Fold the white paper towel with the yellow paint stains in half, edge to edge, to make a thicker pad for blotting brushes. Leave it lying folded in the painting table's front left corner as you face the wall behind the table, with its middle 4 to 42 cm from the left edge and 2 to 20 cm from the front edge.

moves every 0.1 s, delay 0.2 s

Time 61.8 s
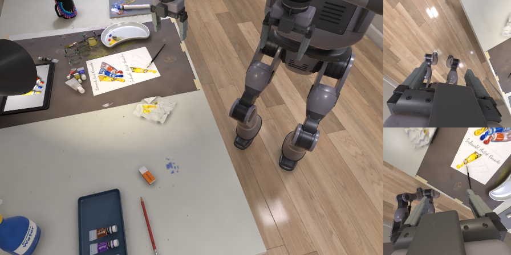C553 R487649465500600501414500551094e498581535 L567625410500600500414500551094e635585391

hold
R499500500
R496499501499502500500
R491498502498505500500
R485498504497508501500
R479498507495510501500
R474498509494513500500
R470499511494515500500
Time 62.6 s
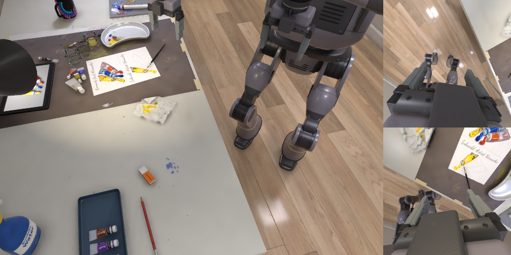C553 R482648466499600497419501558094e497584539 L567625410500600500414499551094e635585391

R468502512493517499500
R467506514492519498500
R467511514492521497500
R469516513493521496500
R472523510493521494500
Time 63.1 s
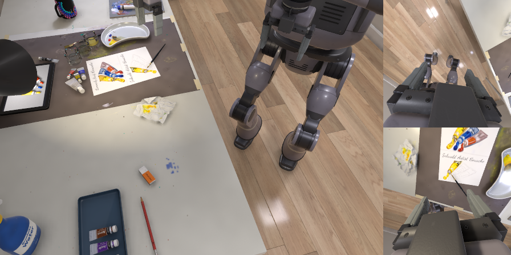C553 R465650473498599484441512580094e497599548 L567625410500600500414499551094e635585391

R476529505493520492500e497544499
R481534498494519491500e496546491
R487537489496517490500e496547482
R494538478497515489500e496543474
R500538469498513489500e497538468
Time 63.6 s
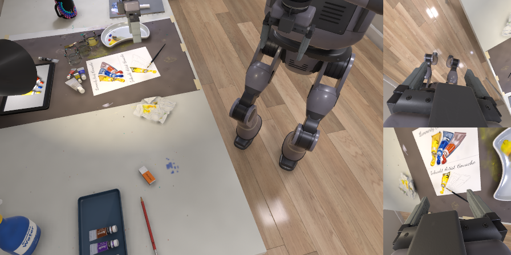C553 R453663476503596472475528593094e496618548 L567625410500600500414499551094e635585391

R506535461500510490500e497533460
R511530453502509491500e498527454
R515524448505509492500e499519449
R519516445506508493500e501512446
R521508445506506496500e502505446
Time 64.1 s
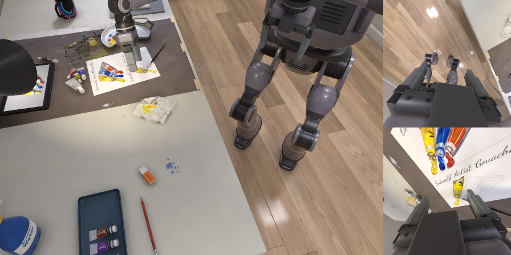C553 R455684454516594469505530595094e493640522 L567625410500600500414500551094e635585391

R522502445507504498500e505498446
R522498448508505500500
R521493454510508502500
R520490462511510503500
R518489468511510504500
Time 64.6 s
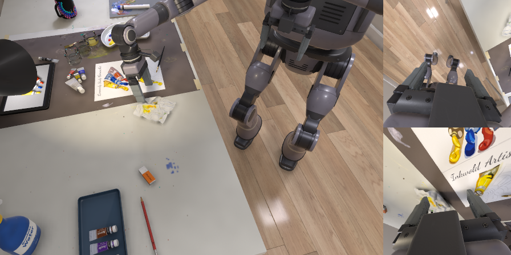C553 R466686425518597481517515597094e497638492 L567625410500600500414500551094e635585391

R516488474510509505500e511482467
R513486478508509506500
R509485482506508506500
R507488486505506505500
R505490491503504504500
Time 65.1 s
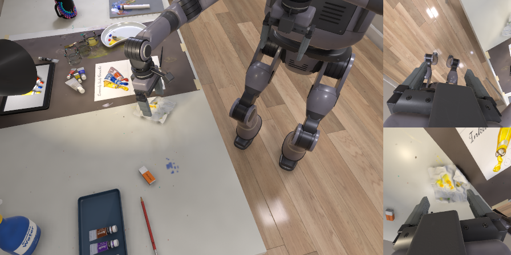C553 R474679409507600498534500594094e503630474 L567625410500600500414500551094e635585391

R504493494502503503500
R502497497
hold
hold
R491500514500495500500
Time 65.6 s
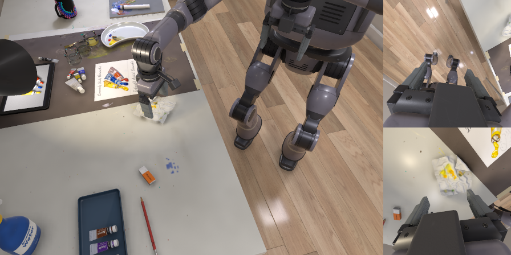C553 R476675406501600502540498592094e505627470 L567625410500600500414500551094e635585391

R482500528499491501500
R475501539499488500500
R473502543499485500500
R471502545499485500500
R471502545500485500500e485499540
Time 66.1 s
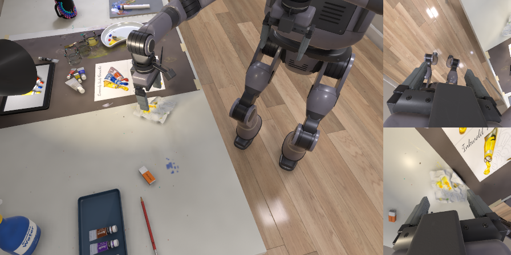C553 R468675418500600501526499597094e497631485 L567625410500600500414499551094e635585391

R471501545500484500500e487496538
R472501545500484500500e490497536
R473502543499485500500e492496533
R475505538499485501500
R480514531500489501500
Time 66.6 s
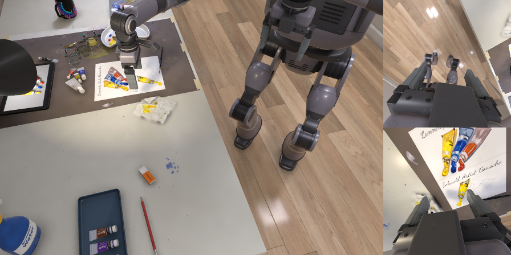C553 R453676443500600500496500600094e491630506 L567625410500600500414500551094e635585391

R486522522500494500500
R493524512
R498521504
R500513500
hold
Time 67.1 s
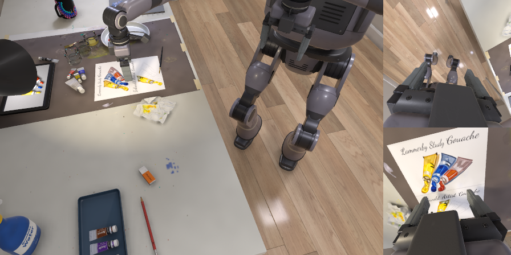C553 R445685456500600500482500598094e491632512 L567625410500600500414500551094e635585391

hold
hold
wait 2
R500502499
R500505499
R500506500
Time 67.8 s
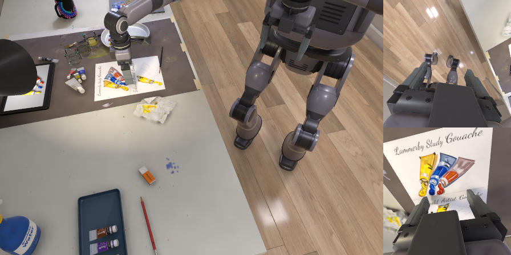C553 R445687456500600500483500598094e491633512 L567625410500600500414500551094e635585391

R500506501
R500506500
R500506500
R500506500
R500500500
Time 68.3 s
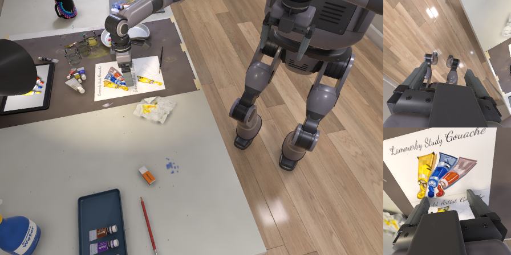C553 R445690456500600500483500598094e491634512 L567625410500600500414500551094e635585391

hold
hold
hold
hold
hold
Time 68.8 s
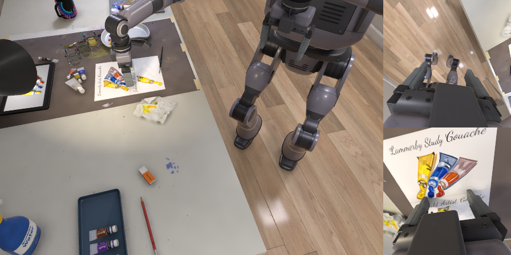C553 R445690456500600500483500598094e491634512 L567625410500600500414500551094e635585391

R500501499
R500502499500499500500
R497502503500498500500
R494502508500496500500
R491502513500494500500
R490502514499493500500
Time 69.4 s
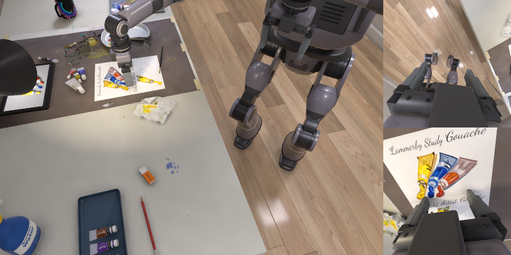C553 R445690457500600500481500598094e491634512 L567625410500600500414499551094e635585391

R489501515499493500500
R489502515500494500500
R490502513500494500500
R491502512500495500500
R495502508500497500500
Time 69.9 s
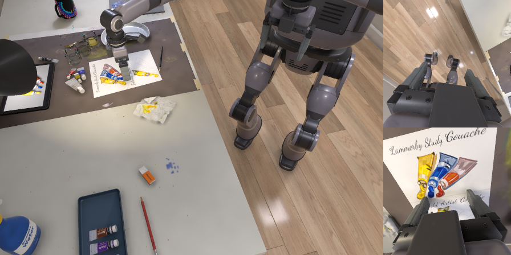C553 R439690465500600500468500595094e491632515 L567625410500600500414499551094e635585391

R498500503
R499493501
R499483500
R501472499499500500500
R502467497
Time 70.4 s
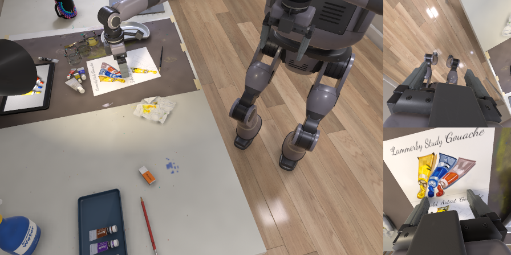C553 R438687467500600501465499594094e490631516 L567625410500600500414500551094e635585391

R507472488500504500500
R514481477501508500500
R520492466501512499500
R524498459500515499500
R526501456500516500500
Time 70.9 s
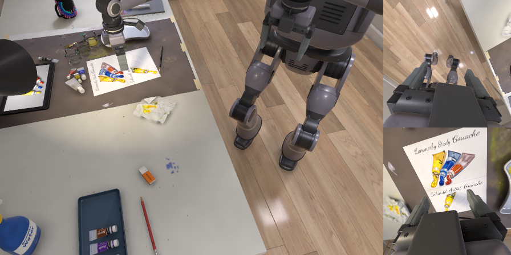C553 R443674457500600500476500597094e490628511 L567625410500600500414500551094e635585391

R527501455501516500500
R527501455501516499500e508500466
R527501455500516500500
R527501455500516500500
R527501456501516499500
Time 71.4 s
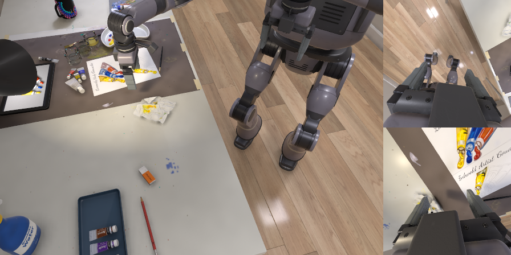C553 R457675432500600501507499600094e493630493 L567625410500600500414500551094e635585391

R526501457501516500500
R525501458500515500500
R522501464500513500500
R517501471500510500500
R509501484500506500500
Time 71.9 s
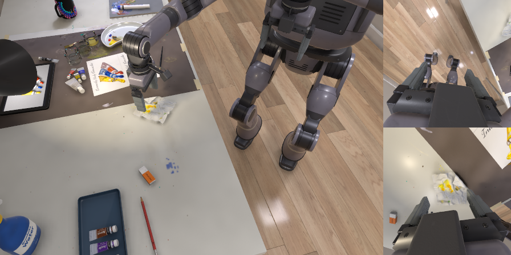C553 R471675409501600502535498594094e504627472 L567625410500600500414500551094e635585391

R503500495
hold
hold
R500506500500499500460
R500513500500500500460
R499516500500500500460
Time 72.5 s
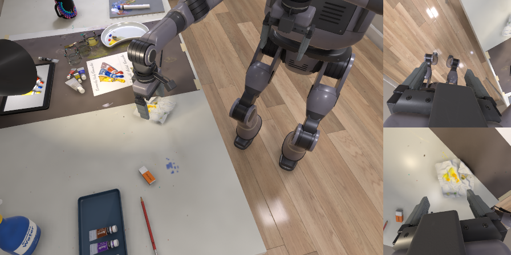C553 R473675405501600502540498592094e507625467 L567625410500600500414500551094e635585391

R499516501500500500460
R500516500500500500460
R500516500500500500460
R500515500500500500460
R500513500500500500460
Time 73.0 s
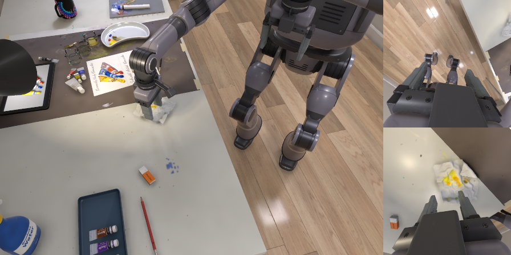C553 R473684405501600502540497592054e509629466 L567625410500600500414500551094e635585391

R500508500500500500463
hold
hold
hold
hold
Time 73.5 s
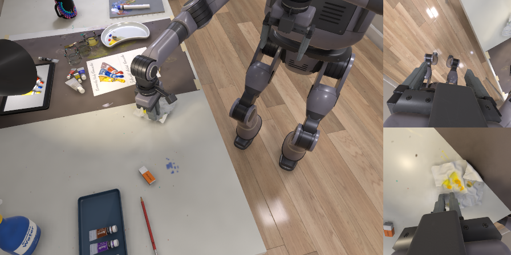C553 R473689405501600502540497592014e510630466 L567625410500600500414500551094e635585391

hold
R500501500
R500503500
R500505500
R500506499
R500506499
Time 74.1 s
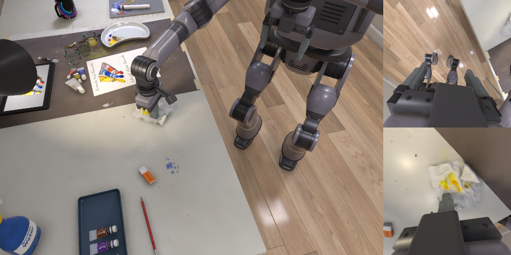C553 R473690405501600502540497592000e510630465 L567625410500600500414500551094e635585391

R500500500
hold
hold
hold
hold
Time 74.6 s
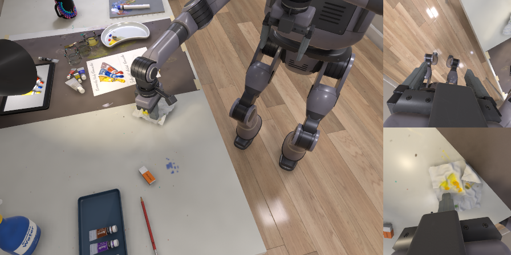C553 R473690405501600502539497592000e510630465 L567625410500600500414500551094e635585391

hold
R501501501500500500540
R501502501500500500540
R502502505500500500540
R504501510500500500540
R505501515500500500540
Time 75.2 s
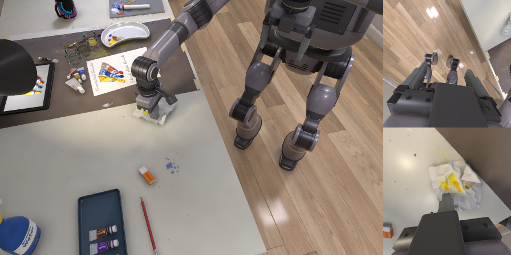C553 R474690406501600502539498592000e509632467 L567625410500600500414499551094e635585391

R506501517500500500540
R507500517500500500540
R506500516500500500540
R503500509500500499540
R501498503500500499538
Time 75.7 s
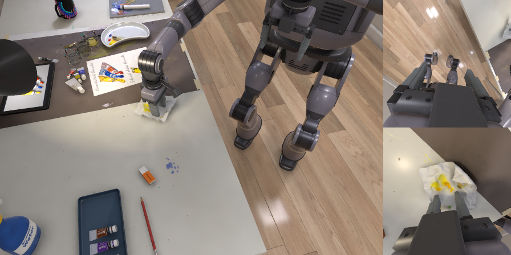C553 R477690414500600502539498592046e502640481 L567625410500600500414499551094e635585391

R499488500
R497478499500499500500
R496481499500494500500
R495490500500488500500
R494495500500485500500
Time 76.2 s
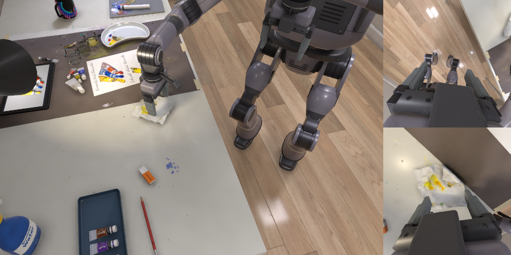C553 R476683415501600501536498593084e501637481 L567625410500600500414499551094e635585391

R494497500500484500500
R494497499500484500500
R493498499500484500500
R493498499500484501500
R493498499500485501500
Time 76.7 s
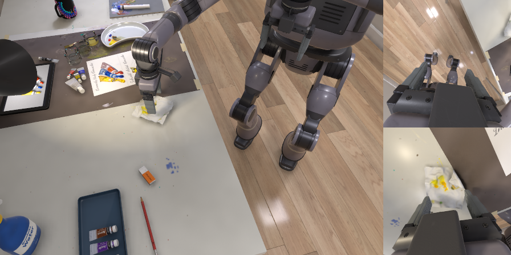C553 R473681415501600502507498600084e501634480 L567625410500600500414500551094e635585391

R492498500500485500500
R492498500500484500500
R492498499500484500500
R493498499500485500500
R496499500500491500500
